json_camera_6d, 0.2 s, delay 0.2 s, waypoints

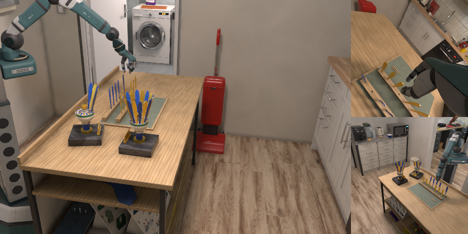R -287 -276 2019, -21 86 46, 98 16 13, 9, tips 15 30 125, 15 63 125, 6 43 74. Base. Camera 882, 3 -89 -45
{"arm": {"position": [-0.287, -0.276, 2.019], "rotation": [-0.037, -0.480, 0.877, 0.978, 0.164, 0.132], "gripper": 0.009, "thumb": [0.015, 0.030, 0.125], "index": [0.015, 0.063, 0.125], "middle": [0.006, 0.043, 0.074]}, "base": [0.000, 0.000, 0.000]}

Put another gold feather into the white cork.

{"arm": {"position": [-0.257, -0.294, 2.094], "rotation": [0.125, -0.635, 0.762, 0.991, 0.113, -0.068], "gripper": 0.009, "thumb": [0.015, 0.031, 0.125], "index": [0.015, 0.064, 0.125], "middle": [0.006, 0.043, 0.074]}, "base": [0.000, 0.000, 0.000]}
